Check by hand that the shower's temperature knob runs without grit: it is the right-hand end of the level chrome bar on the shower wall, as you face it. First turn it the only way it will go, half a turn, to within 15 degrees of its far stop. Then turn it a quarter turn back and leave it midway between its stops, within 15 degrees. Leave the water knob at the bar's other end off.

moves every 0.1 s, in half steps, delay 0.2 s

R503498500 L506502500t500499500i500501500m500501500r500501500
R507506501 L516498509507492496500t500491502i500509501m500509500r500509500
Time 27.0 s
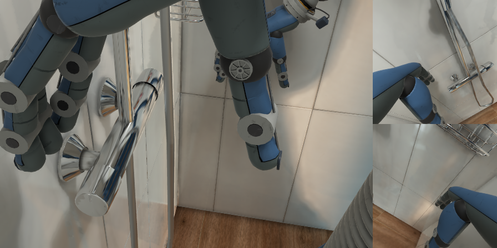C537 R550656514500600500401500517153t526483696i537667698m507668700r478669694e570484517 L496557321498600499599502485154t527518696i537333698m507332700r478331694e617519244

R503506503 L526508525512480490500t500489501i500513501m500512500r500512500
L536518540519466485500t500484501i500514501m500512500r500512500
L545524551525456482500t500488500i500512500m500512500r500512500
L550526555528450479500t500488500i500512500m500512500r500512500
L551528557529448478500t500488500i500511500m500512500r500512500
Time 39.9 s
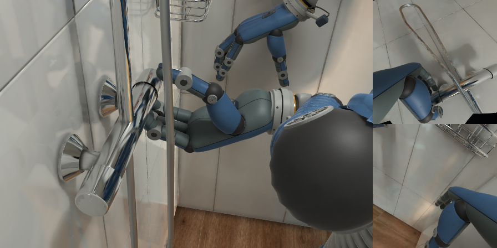C537 R550656514500600500401500517153t526483696i537667698m507668700r478669694e570484516 L488598402421439497561421489056t526466698i537385699m507384699r478383694e545561318

Lt500487500i500511500m501512500r500512500
L506500503499500499500i500511500r500512500
Lt500499500i500499500m499500500r500505500
L506500503497500494500t501494498i500500499m500498499
L506496503495500482500t502484495i500507498m500502498
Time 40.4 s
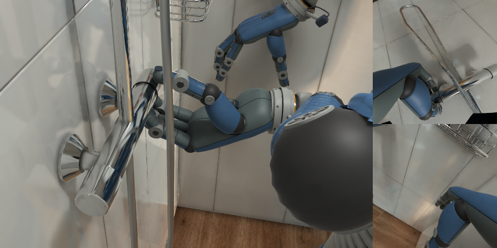C537 R550656514500600500401500517153t526483696i537667698m507668700r478669694e570484516 L488598402420440498560421489041t526458699i537392700m507392700r478395694e545561318

L509494503495500468500t502474493i500514497m500507498
L510492501493500458500
L510492501493500455500t502475493i499514496m500507498r500502500
L507492501493500455500
L507492501493500455500r500502500
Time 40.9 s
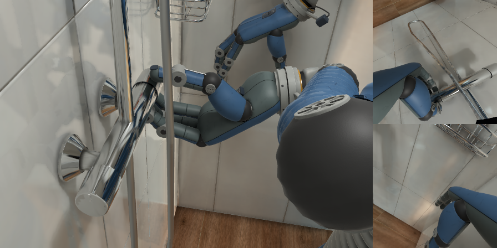C537 R550656514500600500401500517153t526483696i537667698m507668700r478669694e570484516 L489597402408462500538408494037t527455697i537392699m507392699r478394694e545553312

L506492503493500455500i500514497
L506492503493500455500
L504492504495500456500
L503492503495500456500
L503492503493498455500e496464502
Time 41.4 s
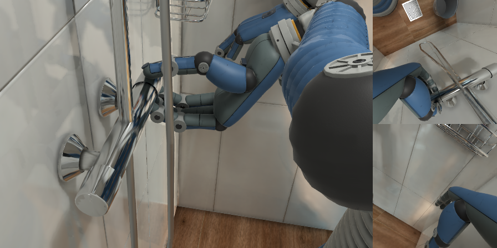C537 R550656514500600500401500517153t526483696i537667698m507668700r478669694e570484516 L489596402400494502506400499037t527456697i537393699m507393699r478396694e545542308

L502492504493498455500
L500492503493500455500
L500492503493500455500
L499494504493500455500
L499494504493498455500
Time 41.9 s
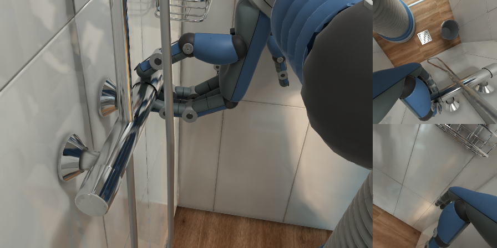C537 R550656514500600500401500517153t526483696i537667698m507668700r478669694e570484516 L489595402406534501466406506037t527456697i537393699m507393699r478396694e545529305

L497494503493498455500
L496496504493500455500e477506556
L496496504493500455500
L496496504493500458500
L497498506495498462500
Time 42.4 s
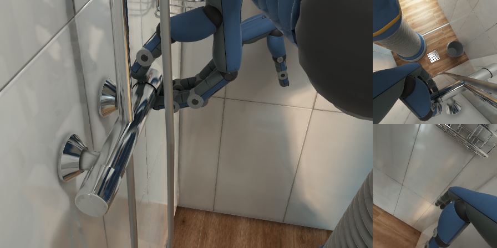C537 R550656514500600500401500517153t526483696i537667698m507668700r478669694e569484516 L488594402425566497435425511037t527456697i537393699m507393699r478396694e543523310

L499500504495498470500
L502504504497500483500
hold
hold
hold
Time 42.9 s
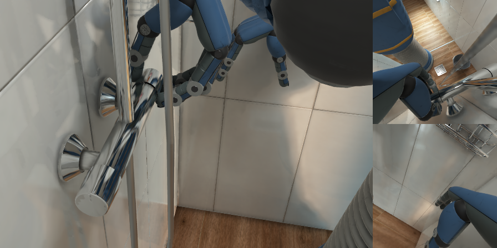C537 R550656514500600500401500517153t526483696i537667698m507668700r478669694e569484516 L488594402440580495420441513037t527456697i537393699m507393699r478396694e541521316

L509510503503500514500
L511512503505500527500
L513514501507500539500
L514516500507500542500e501534493
L513516501508500544500e501540493
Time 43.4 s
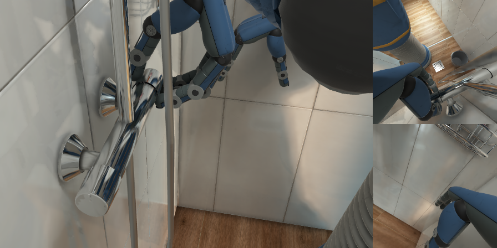C537 R550656514500600500401500517153t526483696i537667698m507668700r478669694e570484516 L488594402429570496430429512037t527456697i537393699m507393699r478396694e542521312

L511518500507500542500e500542494
L510518501507500542500e497540500
Re494508495 L510518501507500542500e497544503
L509518503507502542500
L507518501507502542500
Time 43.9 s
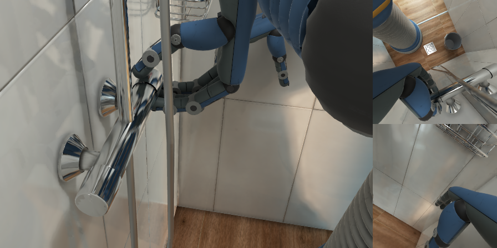C537 R550656514500600500401500517153t526483696i537667698m507668700r478669694e570484516 L489595402408539499461408506037t527456697i537393699m507393699r478396694e544527306

L507518501507502542500
L506518503507500542500
L506518503507500542500
L503518503505500544500
L503518503505500544500
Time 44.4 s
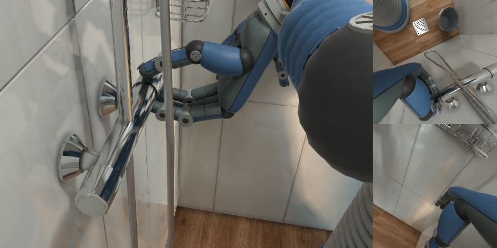C537 R550656514500600500401500517153t526483696i537667698m507668700r478669694e570484516 L489596402400504501496400500037t526455697i537392699m507392699r478396694e544537307

L500518503505500544500t502476494
L500518503505502544500
L500518503505502544500
L497516503504502542500
L497516503505500541500
